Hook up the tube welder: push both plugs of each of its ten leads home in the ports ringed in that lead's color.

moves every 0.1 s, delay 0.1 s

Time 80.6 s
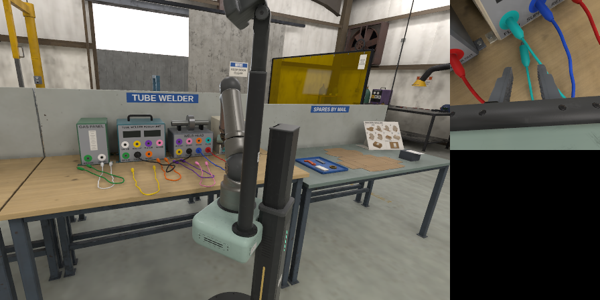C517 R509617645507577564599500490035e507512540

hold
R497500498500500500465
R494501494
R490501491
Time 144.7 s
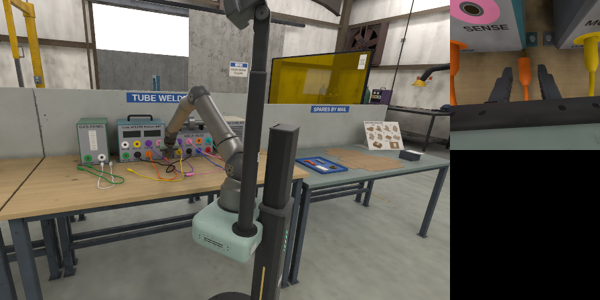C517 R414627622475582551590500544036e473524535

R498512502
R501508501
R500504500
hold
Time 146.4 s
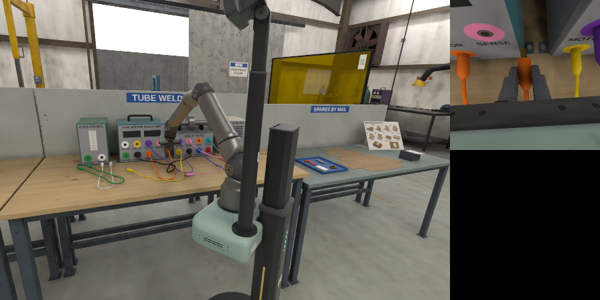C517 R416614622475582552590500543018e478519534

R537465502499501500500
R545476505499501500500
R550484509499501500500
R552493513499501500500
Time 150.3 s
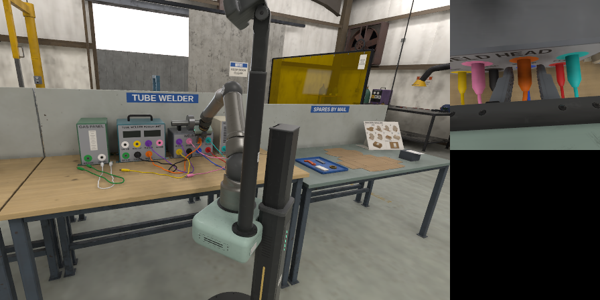C517 R464607649478583551592500539033e510517546

R503489492
R506481485500499500500
R507475479500497500493
R506478476500491500500
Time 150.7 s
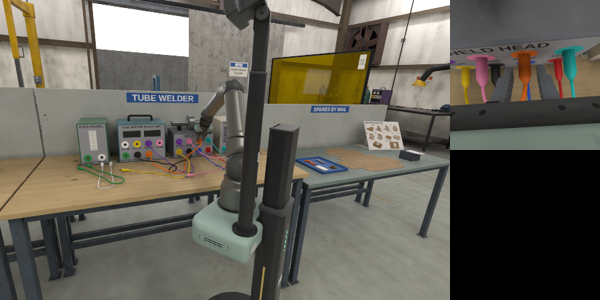C517 R466600644477583551591500540033e513511539

R502486476500485499500
R501494476500482499500
R499500473499481499500
R498505473499481500500e530500497
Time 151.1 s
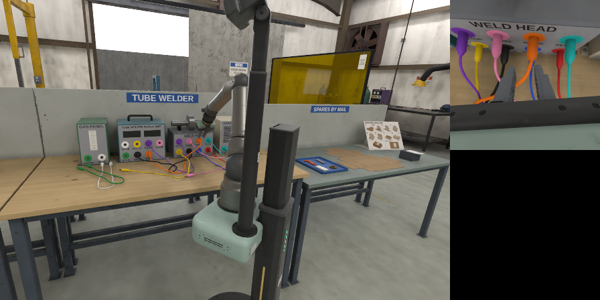C517 R467595635469583546582499557026e522508534

R497508474500481500500e529503500
R497509474500481499500e526504501
R496509473499481499500e524505501
R497510473499481500500
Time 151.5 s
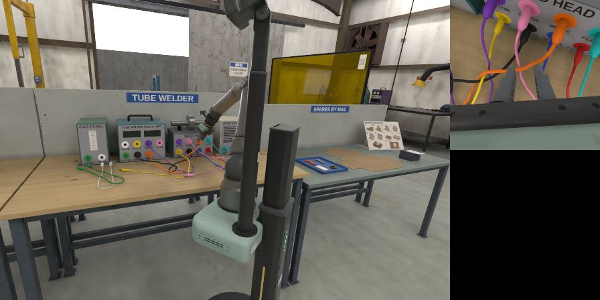C517 R466598623458584536562498578026e534508534

R498510473499482500500
R498510473499482499500
R497510473500481499500
R498510473500481499500
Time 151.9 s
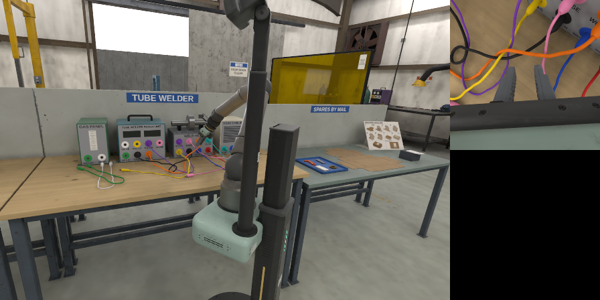C517 R465602611451584522538498592026e543511534

R498509474499482499500
R498510473499482499500
R498510473500481500500
R499510473500481500500
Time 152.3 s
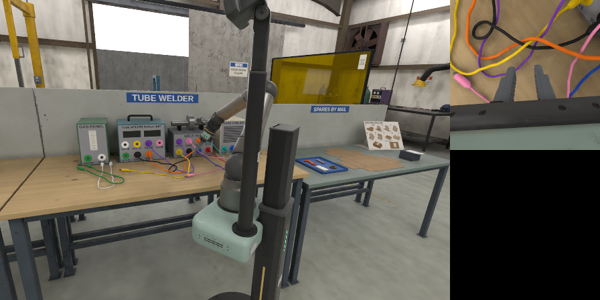C517 R464607599448585507510498599026e549514536

R499510473499481499500
R499509473499482499500
R499510473499482499500
R499510474500481499500
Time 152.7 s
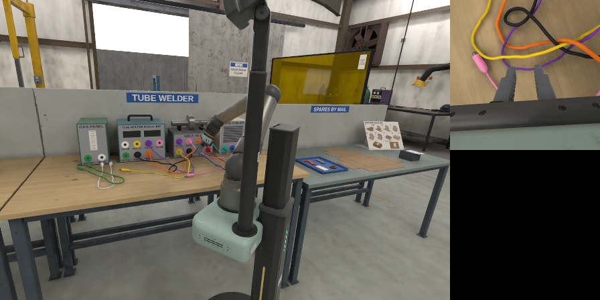C517 R464611585449586490478499598026e555520539

R499512474500481499500
R499512474500482499500
R499513475499482499500
R498515475499486499500
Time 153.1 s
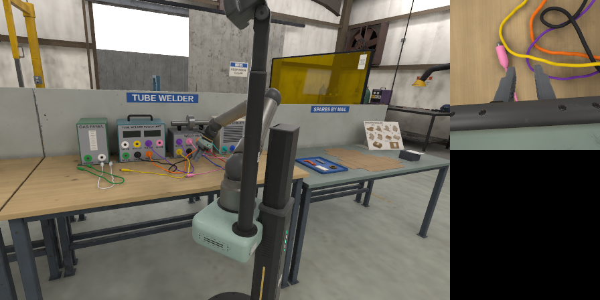C517 R464616575455586478455499589026e556522542

R498517476500490500500
R498514480500495500500
R499510486
R499505493500500500500
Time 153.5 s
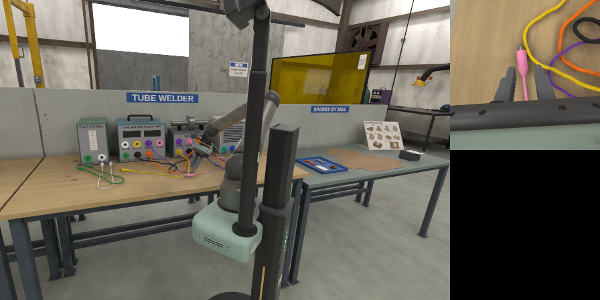C517 R463623565459586470441500581026e555525545

R500502498
hold
hold
hold
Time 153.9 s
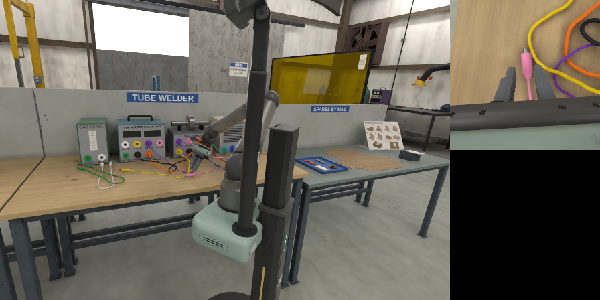C517 R463624563459586470441500581026e555525545

R499503500
R498508500
R497514499500499500500
R496517498
R495516498500499499500
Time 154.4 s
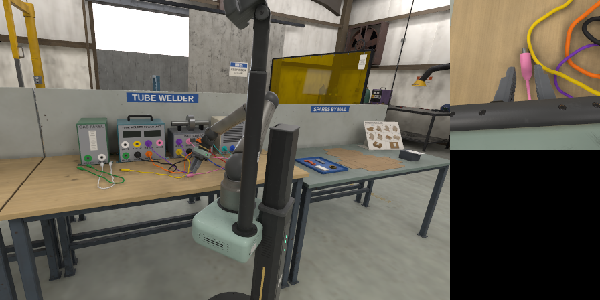C517 R462627563459586470440500580026e554527548

R496512497
R498507499
R499503500
hold
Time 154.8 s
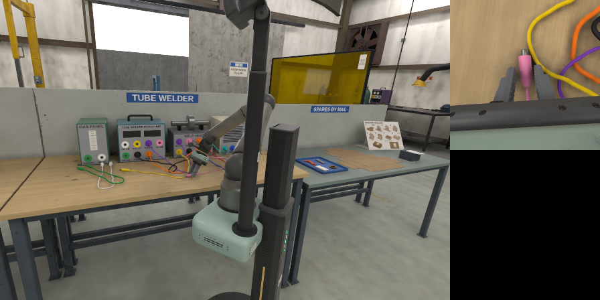C517 R460633562460587470440500580026e551529551

R500501500
R501500500500500500474
hold
hold
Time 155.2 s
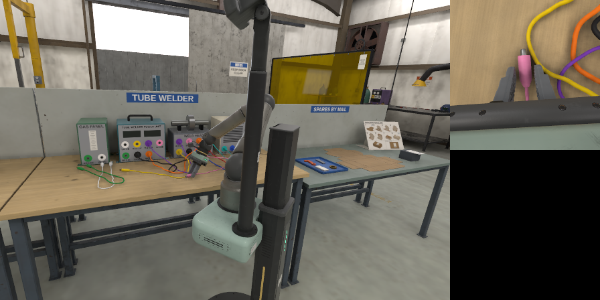C517 R460633562460587470440500580017e551529551

hold
hold
hold
R500494500
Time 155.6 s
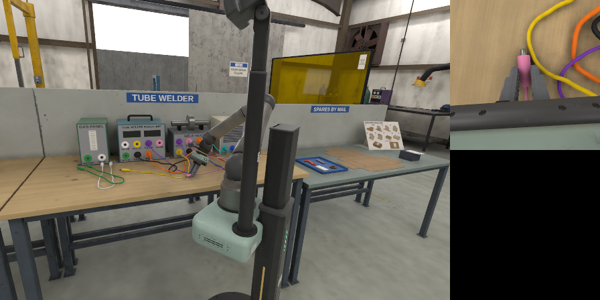C517 R460633562460587470440500580016e551529551

R500485500
R499473501
R496465503500501501500
R493466507500506501500
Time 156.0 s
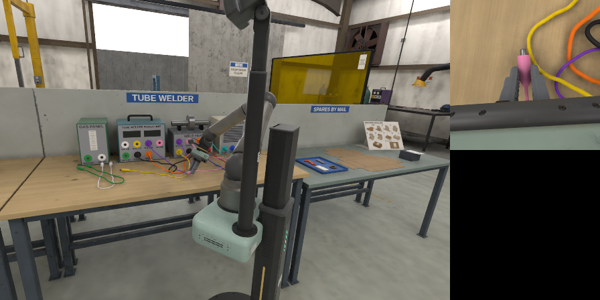C517 R460627562460587470440500580016e552526548

R490472510500512500500
R487479512500516500500
R486485513500518500500
R486489514499518500500
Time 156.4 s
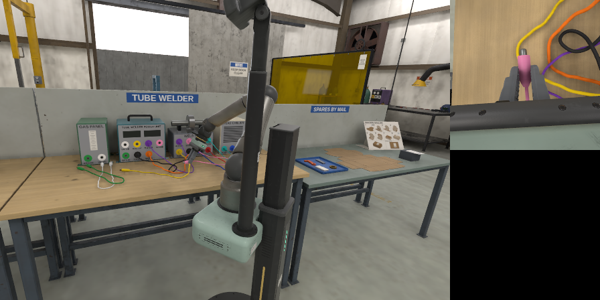C517 R455613567455587478456500590016e549517539

R485491514500518500500
R484493515500519500500
R484493515500519500500
R484494516501519500500
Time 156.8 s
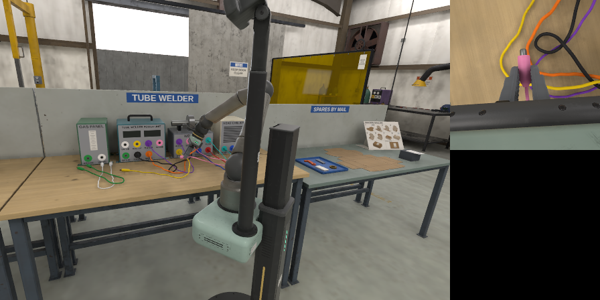C517 R449610572451587489480501598016e543513536

R484495516501519500500
R484496515500519500500
R485497515500519500500
R485497515500519500500
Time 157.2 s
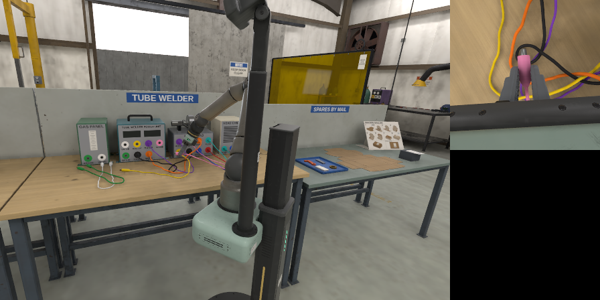C517 R442607579450587504509500600016e533507532

R484497516500519500500
R484498516501518500500
R485498515501519500500
R485498515500519500500
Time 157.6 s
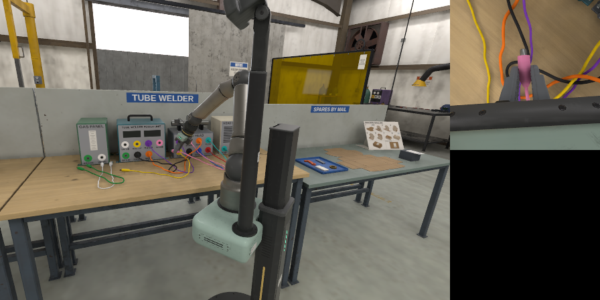C517 R434606587454586520540500592016e517503527

R485498515500519500500
R486498516500519500500
R486498515500519500500
R485499515500519500500
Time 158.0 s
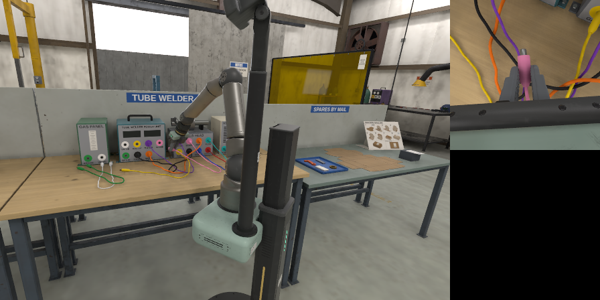C517 R428606593460586531562501578016e506503524

R485500514501519499500
R486500514501519499500
R485499515500519500500
R482500518500517500500e473512503
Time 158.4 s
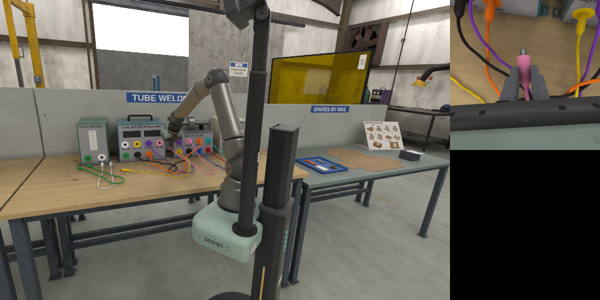C517 R422605599471587541582500558016e491505521

R479501520500514500500
R475502526500508500500
R473502531
R480502529
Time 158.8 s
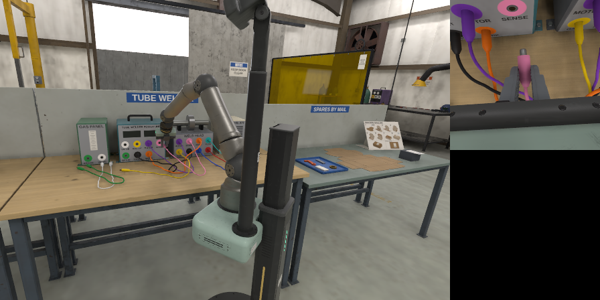C517 R412605608480587546592500540016e480512524

R488501522
R494500513
R497500506
R499500502
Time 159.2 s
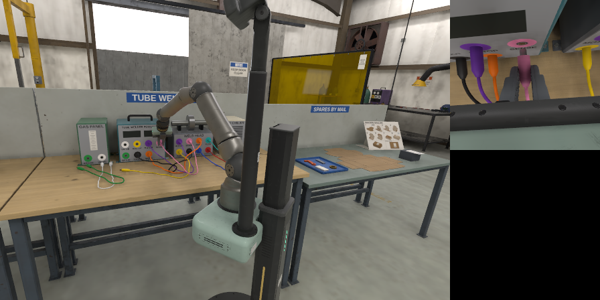C517 R406606618480587546592500540016e475519532

hold
hold
hold
R499500501
R499501503
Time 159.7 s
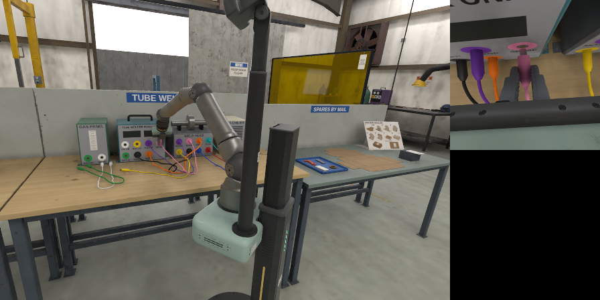C517 R406606619480587546592500540016e475519532

R498502504
R498502506
R497501508501500500500
R497501510
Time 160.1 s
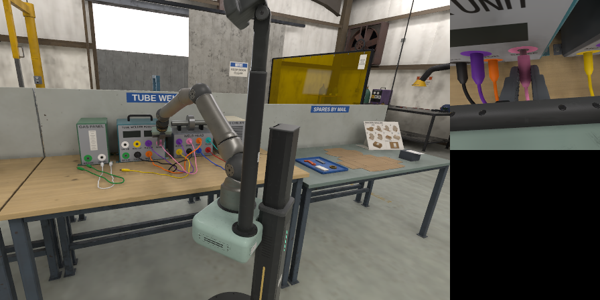C517 R405607620480587546592500540016e474521533

R497501510501500501500
hold
hold
R497501510503500501500
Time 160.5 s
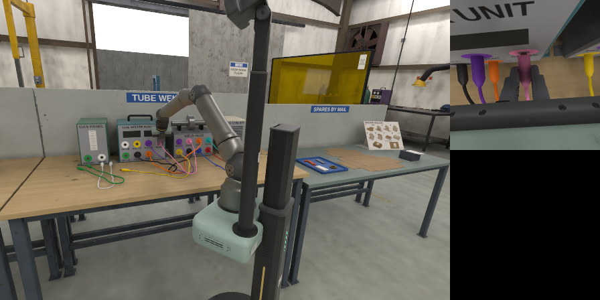C517 R405606621480587545592500540016e474522534

R496501513
R496501515503500501500
R496501516
R496501516504500502500
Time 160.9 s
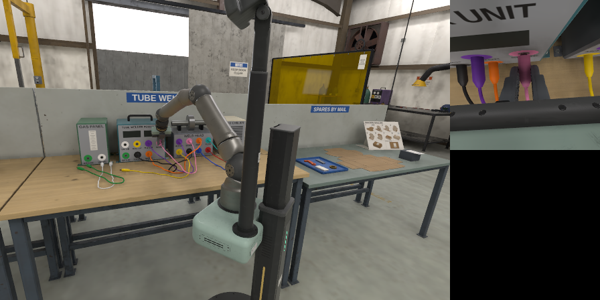C517 R404606621480587546592500540016e474522534

hold
hold
R498500507502500501500
R499500501500500500515
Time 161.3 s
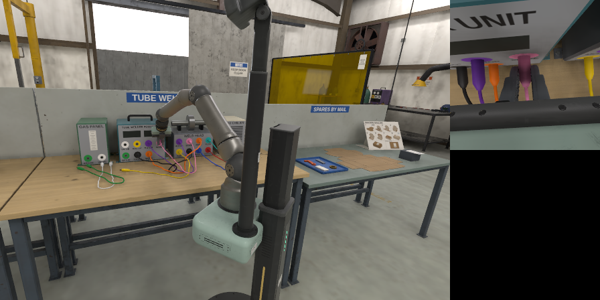C517 R404607622480587546592500540016e474523535

R500500500
hold
hold
R500499500
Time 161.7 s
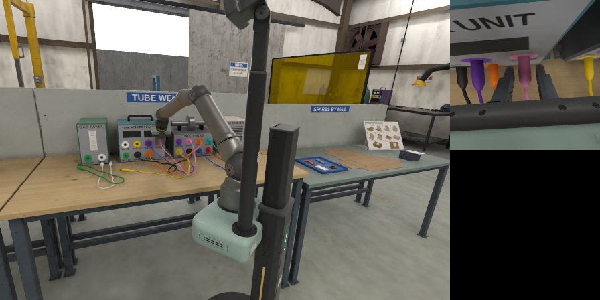C517 R404607622480587546592500540031e474522535

R501494496
R503488492
R505480485500498500500
R506477479500495500500
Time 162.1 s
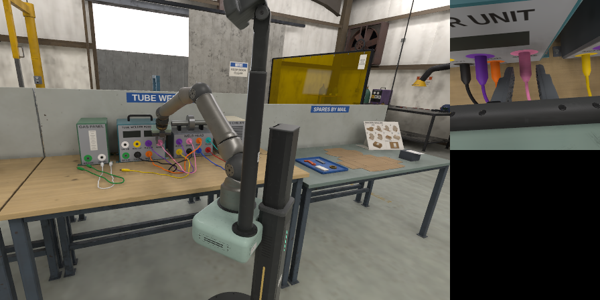C517 R405603620480586546591500540031e475520533

R500479474501489501500
R492486471501483501500
R484498471500481501500
R479508472500482501500
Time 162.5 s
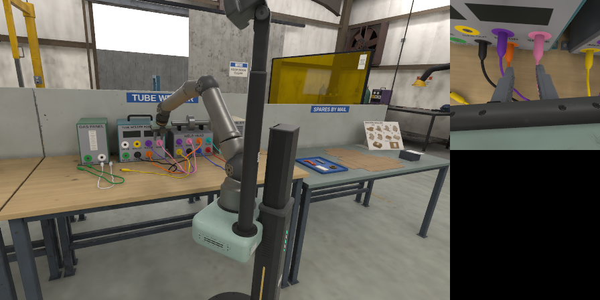C517 R404595608470586542582500557031e482512527

R477514474501482501500
R476514474501481502500
R476514474500481502500
R477515474500481501500
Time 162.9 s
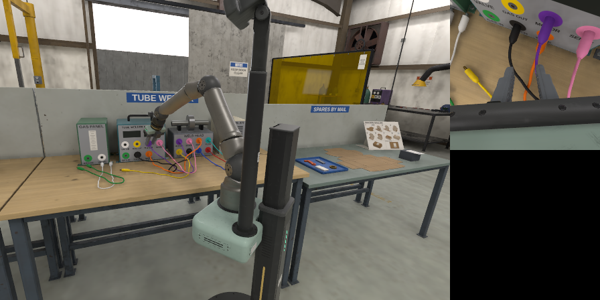C517 R394601596458584533562501578031e485512528

R477515474501481501500
R477514474501482501500
R476514474500481502500
R477515474500481502500
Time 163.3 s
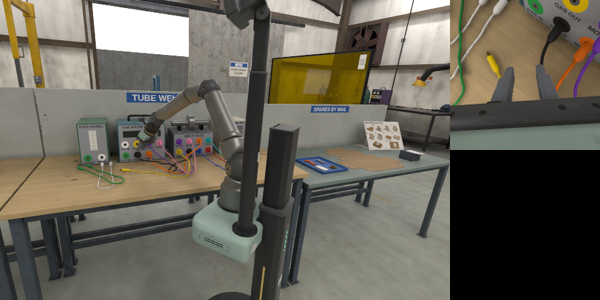C517 R383607584449583520538501593031e485516534

R478516475501482501500
R478517475501482501500
R482522480500484501500
R487526488500488501500
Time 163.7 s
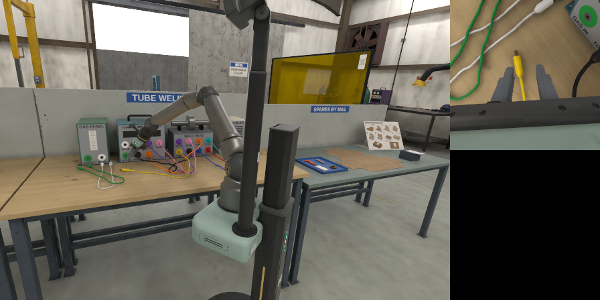C517 R374615573444582506511500599031e483523542

R491523494500493501500
R496517498
R499509499
hold
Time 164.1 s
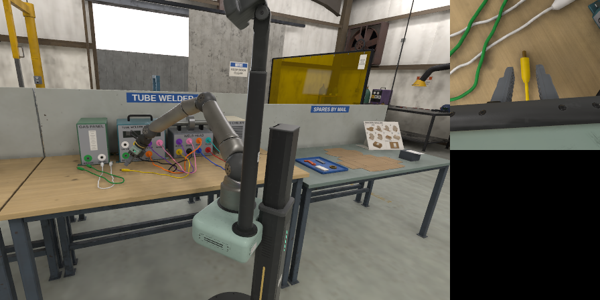C517 R371624571443582501502500600031e480531548

hold
R501500501
hold
hold
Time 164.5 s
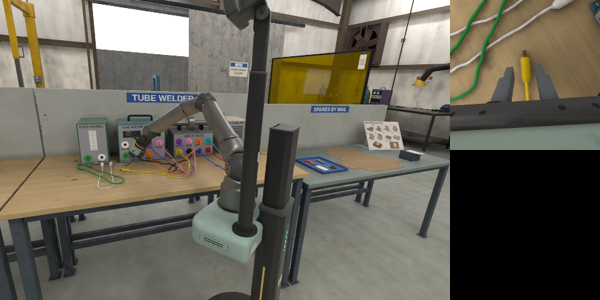C517 R371624571443582501502500600031e480531548

R498504500
R496508500
R494513500
R493516500
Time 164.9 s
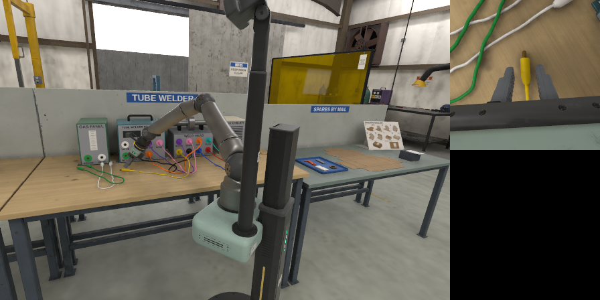C517 R370626571443582501502500600031e479532548

R495516500
R497512500
R499507500
R500504499
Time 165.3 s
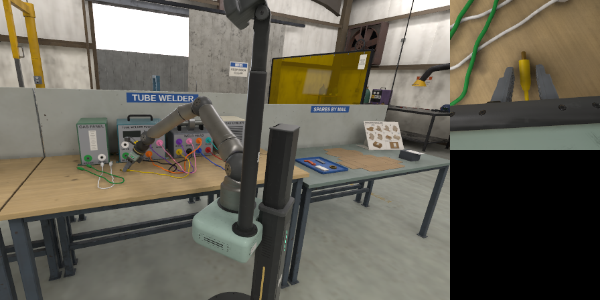C517 R368632571443582501502500600031e476536549

hold
R500500500
R500500500500500500469
hold
R500500500
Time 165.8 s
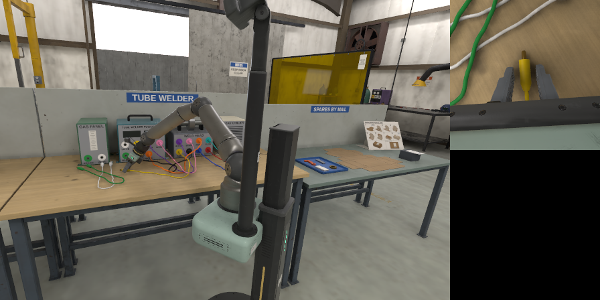C517 R368633571443582501502500600031e475537549

hold
R500499500
R501494500
R502488500500501500500
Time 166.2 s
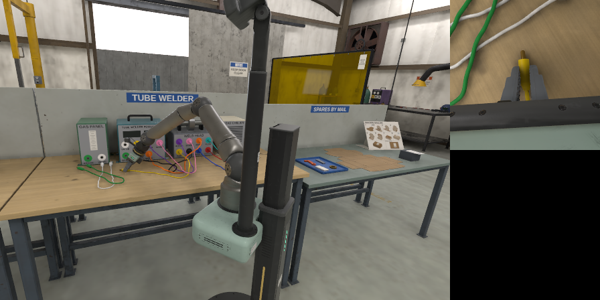C517 R368633571443582501502500600013e475537549

R503482502500505500500
R503478504500510500500
R503479505500515500500
R504482506500517499500
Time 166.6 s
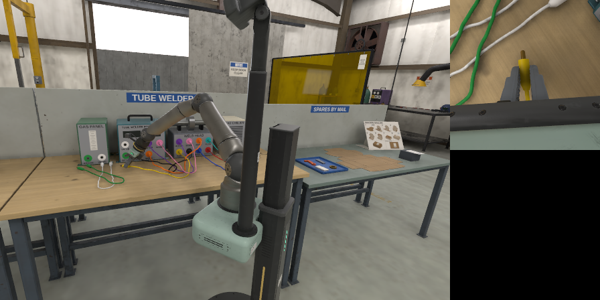C517 R369626571443582505510500600014e476531545

R504482508501518499500
R504482510501519500500
R504483511500519500500
R505485512500518500500e490490475
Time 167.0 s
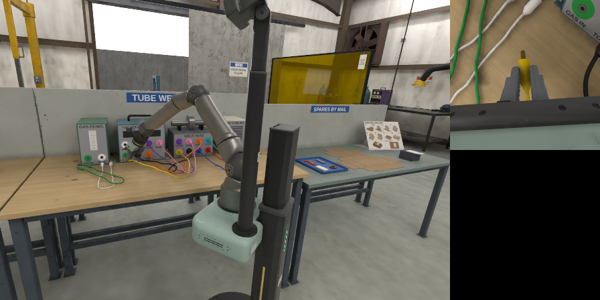C517 R370618575447582521536500593014e472521531

R505485513500518500500
R506486515500519500500
R505488516500519500500
R506489517501519499500
